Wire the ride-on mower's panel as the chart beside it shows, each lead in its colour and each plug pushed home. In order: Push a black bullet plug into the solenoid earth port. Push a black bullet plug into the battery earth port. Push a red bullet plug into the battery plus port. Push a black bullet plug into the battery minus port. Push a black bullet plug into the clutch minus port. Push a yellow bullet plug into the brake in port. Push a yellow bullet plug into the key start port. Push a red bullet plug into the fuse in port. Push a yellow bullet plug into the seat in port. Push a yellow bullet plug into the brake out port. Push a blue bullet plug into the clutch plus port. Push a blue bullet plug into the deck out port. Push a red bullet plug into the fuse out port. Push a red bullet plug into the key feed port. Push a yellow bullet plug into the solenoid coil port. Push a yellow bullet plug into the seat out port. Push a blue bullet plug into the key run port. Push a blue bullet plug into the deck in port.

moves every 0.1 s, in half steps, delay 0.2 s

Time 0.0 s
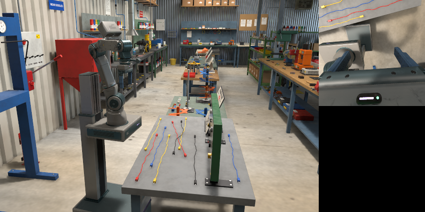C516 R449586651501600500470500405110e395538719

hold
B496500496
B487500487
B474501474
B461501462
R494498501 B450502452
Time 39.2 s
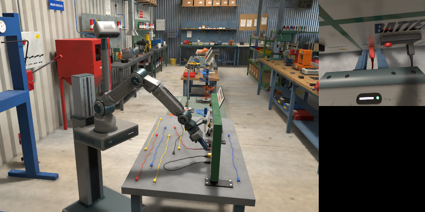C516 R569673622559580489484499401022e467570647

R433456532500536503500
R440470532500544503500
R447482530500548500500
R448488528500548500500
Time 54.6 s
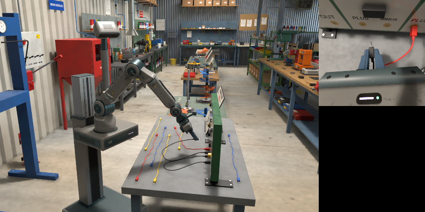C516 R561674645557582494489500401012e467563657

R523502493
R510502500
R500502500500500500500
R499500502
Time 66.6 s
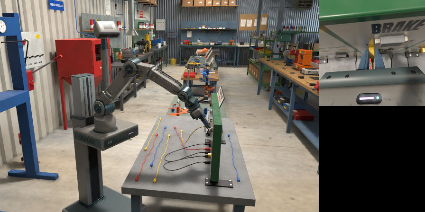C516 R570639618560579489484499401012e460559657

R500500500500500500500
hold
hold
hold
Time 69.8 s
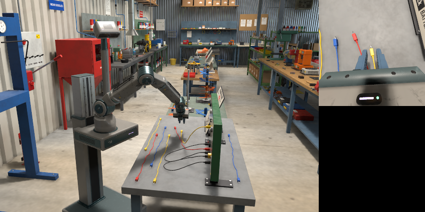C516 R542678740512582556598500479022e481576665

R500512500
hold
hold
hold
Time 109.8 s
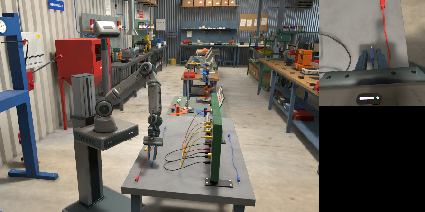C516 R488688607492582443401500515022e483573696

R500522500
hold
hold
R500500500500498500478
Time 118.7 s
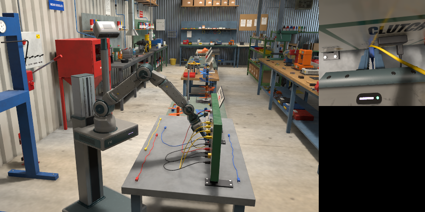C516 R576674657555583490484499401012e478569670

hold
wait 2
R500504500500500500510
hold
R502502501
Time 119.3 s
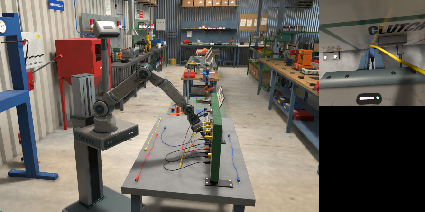C516 R576675657555583490484499401012e477569670

hold
hold
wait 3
R498500496
hold
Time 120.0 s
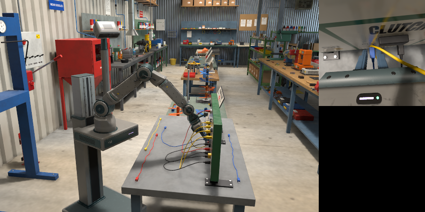C516 R576675657555583490484499401022e478569671

hold
hold
R500500500500500497500
R497500500501498496478
R499500502501498496500
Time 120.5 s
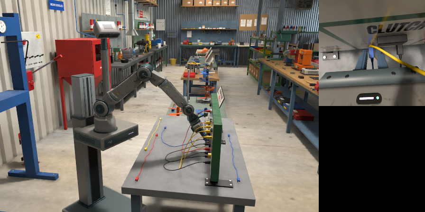C516 R576675657555583490484499401022e478569670

R498500499
hold
hold
hold
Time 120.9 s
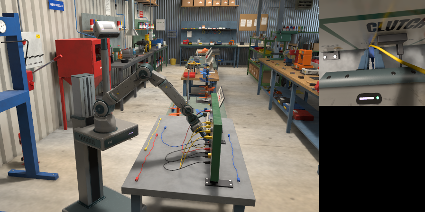C516 R576675657557581491485500401012e477569670

R503500500
R506500499
R511500498
R517500498
R521500496
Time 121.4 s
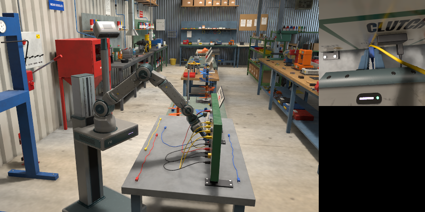C516 R576675657557582491485500401012e477569670

R524500495
R529500495
R534500495
R504504498500500497500
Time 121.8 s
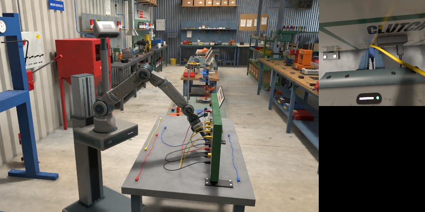C516 R576675657555583491485500401012e478570669

R504502498
hold
hold
hold
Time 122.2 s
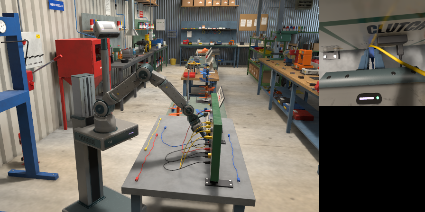C516 R576675657556583491485500401012e477569669

hold
R506500499500502497500
R504500498
hold
R504500498500500497500
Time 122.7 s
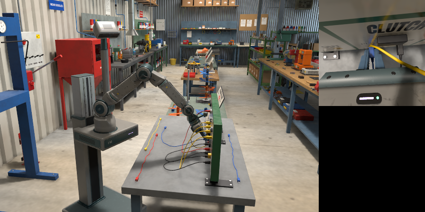C516 R576675657556582491485500401012e477569670

hold
hold
R492500501
R479500501
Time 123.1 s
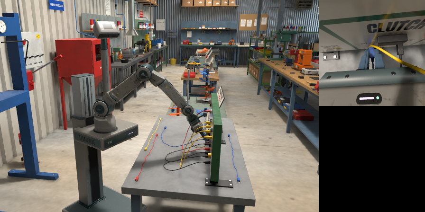C516 R576675657557582491485500401012e477569670

R468498503
R461498505
R457498507
R447498507
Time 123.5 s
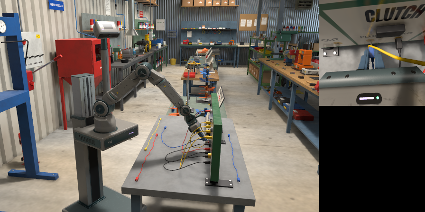C516 R569675658557581491485500401012e475565672

R430494502
R418490503
R409488504
R408488505
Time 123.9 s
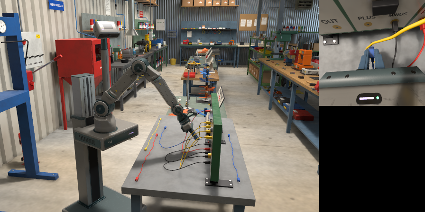C516 R556674659558581491484500401012e468558675

R410490507
R417490510
R437494510
R461496508
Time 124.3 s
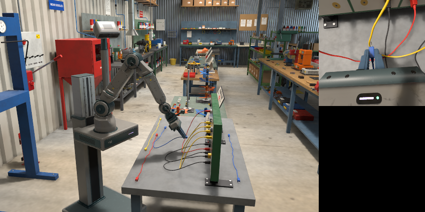C516 R537671660558581491484500401012e457550679

R482500504
hold
hold
hold
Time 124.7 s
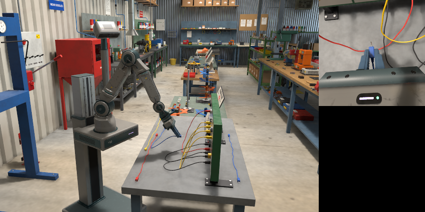C516 R532671661557581491484500401012e455548680

hold
hold
hold
R502500501
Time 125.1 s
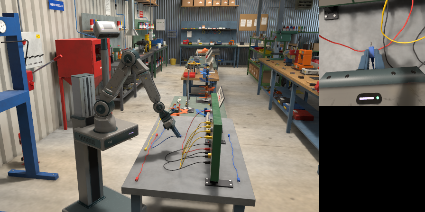C516 R532671661557581491484500401012e455548680

hold
hold
hold
R518500516
R541502529
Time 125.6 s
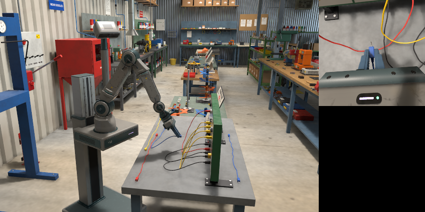C516 R532671662557581491484500401012e455548680

R571506526
R589512512
R598514494
R596514480
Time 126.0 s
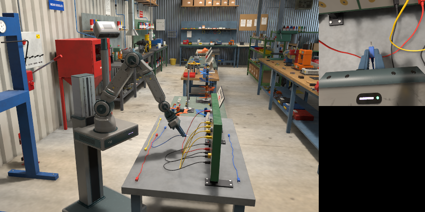C516 R548673666557582491485500401012e463553683

R586510470
R573508467
R556504472
R541502483
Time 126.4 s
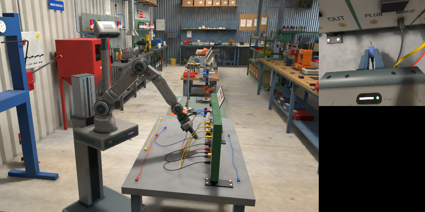C516 R564675661557582491484500401012e472562676

R520500493
R507500498
hold
hold
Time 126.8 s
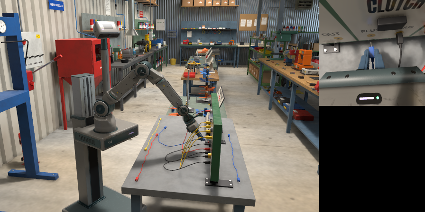C516 R570675659557581491484500401012e475565673

R507500498500500497500
R512498497
R515500496
R515500496
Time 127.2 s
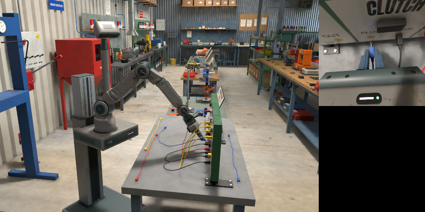C516 R571675658558581491485500401012e475566673

R518500496
R520500497
R518500499
R521500499
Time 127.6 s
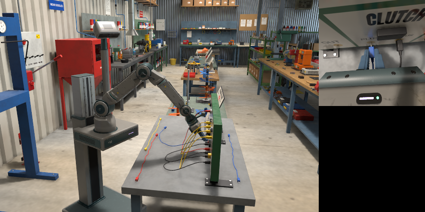C516 R574675657558581490484500401012e477568672

R521500499
R522500497500500497500
R522500497
R514500498
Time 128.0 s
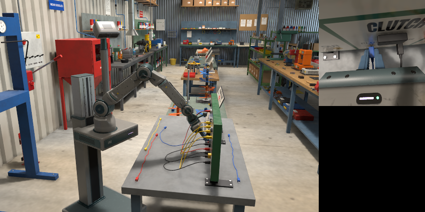C516 R577675657557582490484499401012e478569672

R506500499
R497500500
R496500502
hold
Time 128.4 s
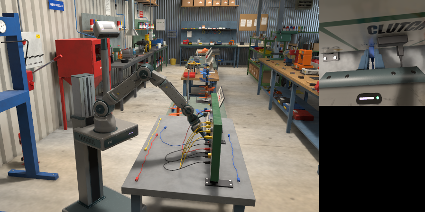C516 R577675657558581490484499401012e478569672

hold
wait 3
R496500502500500500510
hold
hold
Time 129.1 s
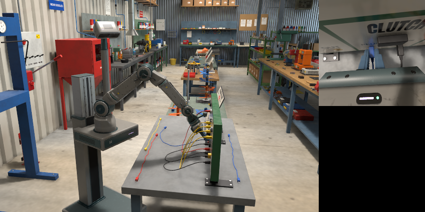C516 R577675657558581490484499401012e478569672

hold
hold
hold
hold
hold
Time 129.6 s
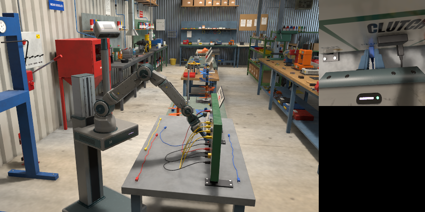C516 R576675657558581490484499401022e478569673

R496496499
R480482503
R464462508500498500500
R449432514500492500500
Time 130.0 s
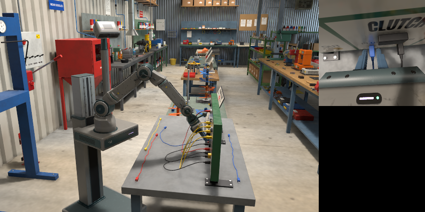C516 R575675657558581490484499401022e476567673

R441410521500482500500
R441398528502472501500
R445398543500464503500
R446408562499456502500
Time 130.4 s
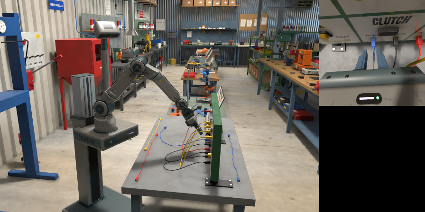C516 R564659661559580495493499400022e460554667

R444428580500450500500
R441456594502448501500
R440480605502448501500e462502454
R440502612502450501500
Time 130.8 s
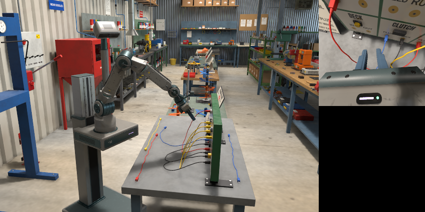C516 R552642675557581513525498403022e444548657

R442516612502454501500
R442528612502458501500
R445536612500460500500
R446540610500460500500
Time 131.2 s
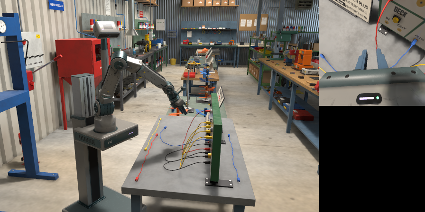C516 R538644701547582533559499419022e442550653

R448542608502462501500
R449544607502462501500
R450546608500462500500
R453548608500462500500
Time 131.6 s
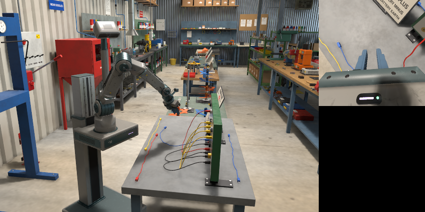C516 R527653725536582545580499439022e451553654

R453552605500462500500
R455556602500462500500
R459562597500462500500
R467570583500466500500
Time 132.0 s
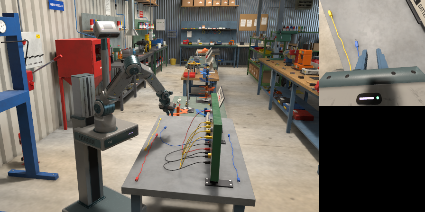C516 R518663745524582552592499461022e465560662

R474572563500474500500
R486564535500486500500
R495550514500494500500
R499526502
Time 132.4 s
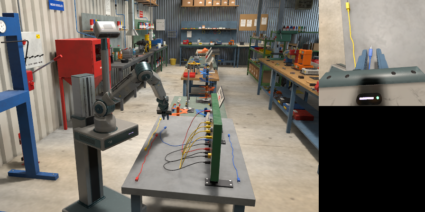C516 R512678761511582556598499482022e479570671

hold
hold
hold
R500502500500502500500
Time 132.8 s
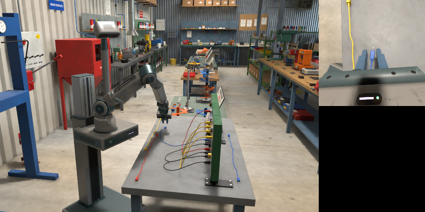C516 R511683762511582557599499484022e481572673

R500510500500512500500
R500520500500524500500
R500532500500526500500
R501542498500522500500
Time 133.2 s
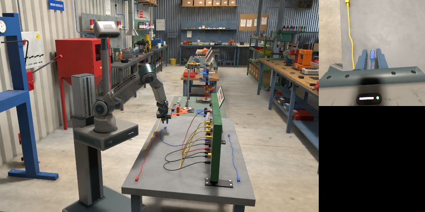C516 R512685762515582556597499475022e480569679

R502540497
R500530497
R500516497
R497506500
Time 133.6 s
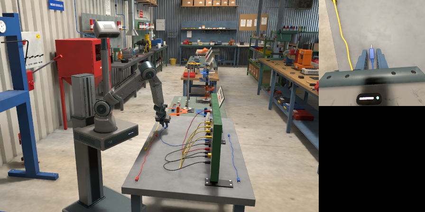C516 R512693762521582554594499466022e481570688

R499502502
R499502502500500500478
hold
hold
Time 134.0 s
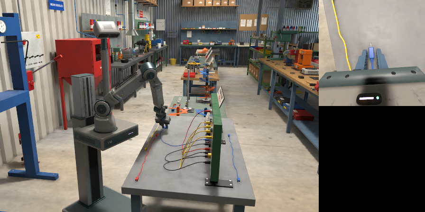C516 R511693762520582554594499466012e482570688

R503502500
hold
hold
R503474500500502500500
R505442496500504500500
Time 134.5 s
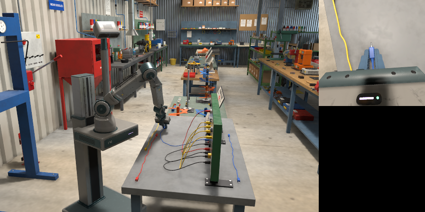C516 R511693762520582554594499466012e482570688

R507410478500512500500
R514396455500520500500
R520404427500528500500
R524422405500532500500
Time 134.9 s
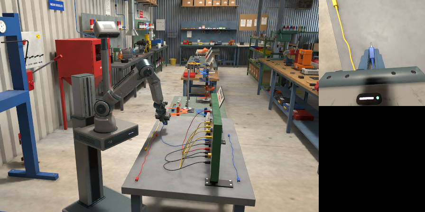C516 R513677757525582552591499458012e470559681

R528440391500532500500
R528452383500532500500
R529464379500532500500
R530472377500532500500
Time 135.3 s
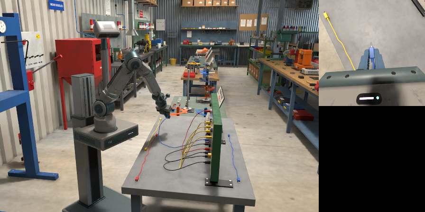C516 R518664738536582545580499440012e454550668

R534480375500530500500
R537486375500530500500
R539494376500534500500
R543500377500536500500
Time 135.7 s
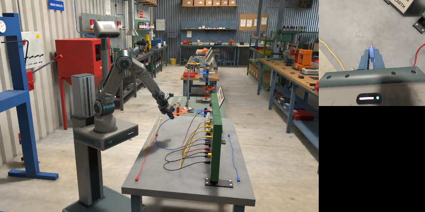C516 R525658711545582536564499423012e444549656

R551510383500540500500
R559520389500544500500
R567530415498546499500
R572536439497546500500
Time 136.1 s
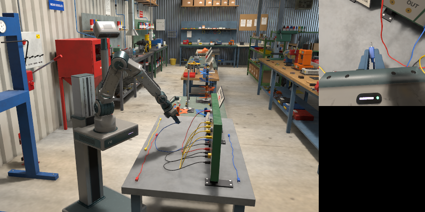C516 R537660682554582521536500407012e445550655

R571538469497542500500
R565536497498536499500
R562534512498532499500
R565532520498532499500
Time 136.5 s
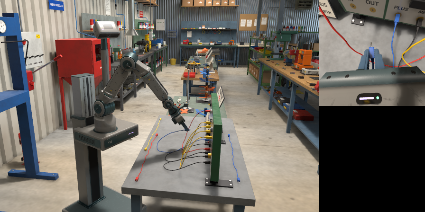C516 R550667674557582506510500400012e460553671

R578534529498530499500
R583528533498524499500
R570514520
R546504505498504499500
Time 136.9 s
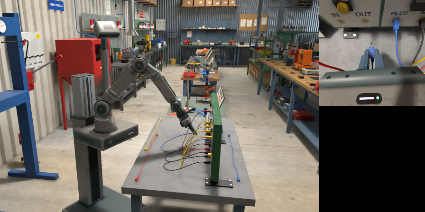C516 R565674678557582493488500401012e474562691

R520500500
hold
hold
R500500500
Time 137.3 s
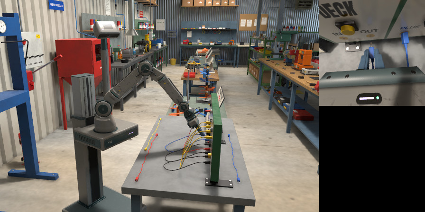C516 R573675680558581490484499401012e477566694

hold
R503500500
R510500497500500497500
R516500495499500494500
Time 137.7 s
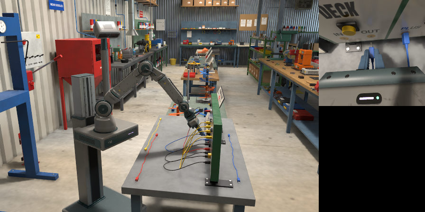C516 R573675680558581490484499401012e478566694

R518500496
R517500498
R517498498
R518500496
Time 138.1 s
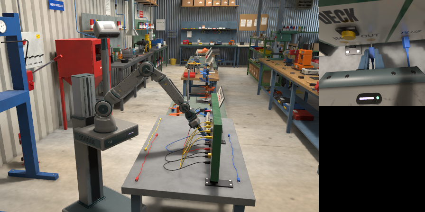C516 R577675679560580490484499401012e479568694

R521500496
R522500497
R522500497
R522500497
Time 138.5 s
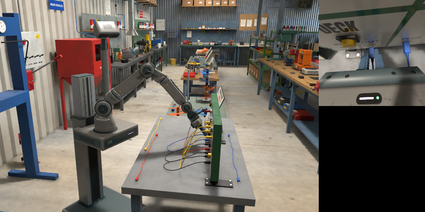C516 R579675678559580490484499401012e481569693

R517500498
R513500500
R503500500
R496500502
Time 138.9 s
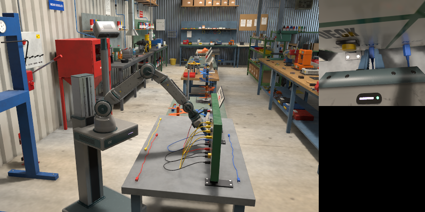C516 R580675678558581490484499401012e481570693

hold
hold
R497500500500500500510
hold
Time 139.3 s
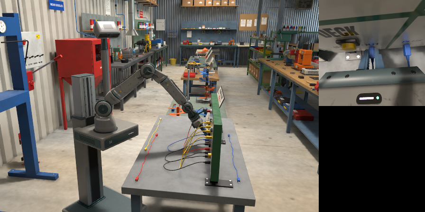C516 R580675678560580490484499401012e481569693

R497498500
R485486504
R468470506
R450442507500496500500
